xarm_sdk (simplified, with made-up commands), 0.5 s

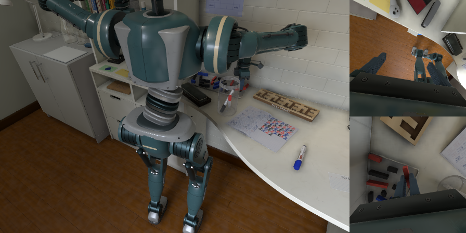R 459 -252 59, 1 0 -100, -92 -39 0, 10. L 313 337 354, 0 0 -100, 0 -100 0, 110. Base. Camera -684 -364 756, 71 33 -63, 38 -92 -5
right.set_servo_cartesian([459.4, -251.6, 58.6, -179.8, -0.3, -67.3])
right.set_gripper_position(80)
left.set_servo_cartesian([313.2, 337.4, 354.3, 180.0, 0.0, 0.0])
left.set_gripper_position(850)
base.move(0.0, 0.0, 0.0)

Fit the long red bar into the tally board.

right.set_servo_cartesian([454.1, -365.8, 73.7, -180.2, -0.2, -85.4])
right.set_gripper_position(0)
left.set_servo_cartesian([313.1, 337.2, 354.5, 180.0, 0.0, 0.0])
base.move(0.0, 0.1, 0.0)
